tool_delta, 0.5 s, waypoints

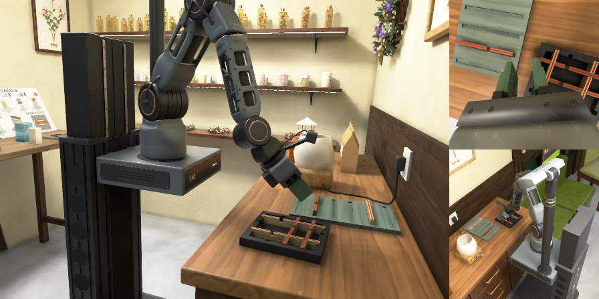R 195 248 754, 69 73 3, 4 0 -100, 27. Base. Camera 1156, 1 20 98, 100 -3 0

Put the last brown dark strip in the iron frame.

R528449526546505453500
